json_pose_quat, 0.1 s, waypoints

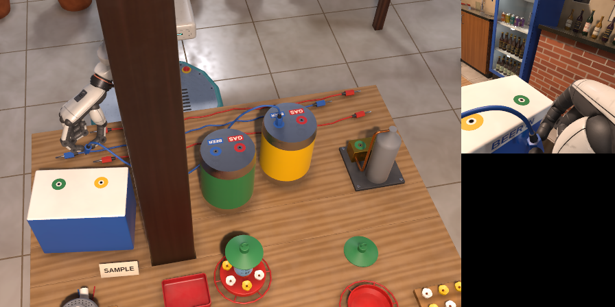R 787 -235 210, 41 -3 -91, 32 -93 17, 4, tips 25 49 154, 25 84 156, 9 64 89, -14 62 79, -32 60 72. Base. Camera 1889 -34 1563, -59 13 -79, 19 98 1
{"arm": {"position": [0.787, -0.235, 0.210], "rotation": [0.053, 0.961, 0.178, 0.202], "gripper": 0.004, "thumb": [0.025, 0.049, 0.154], "index": [0.025, 0.084, 0.156], "middle": [0.009, 0.064, 0.089], "ring": [-0.014, 0.062, 0.079], "little": [-0.032, 0.060, 0.072]}, "base": [0.000, 0.000, 0.000]}

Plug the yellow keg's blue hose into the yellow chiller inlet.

{"arm": {"position": [0.799, -0.227, 0.240], "rotation": [0.038, 0.957, 0.145, 0.250], "gripper": 0.000, "thumb": [0.025, 0.059, 0.150], "index": [0.027, 0.073, 0.150], "middle": [0.009, 0.065, 0.088], "ring": [-0.015, 0.062, 0.079], "little": [-0.032, 0.061, 0.071]}, "base": [0.000, 0.000, -0.001]}
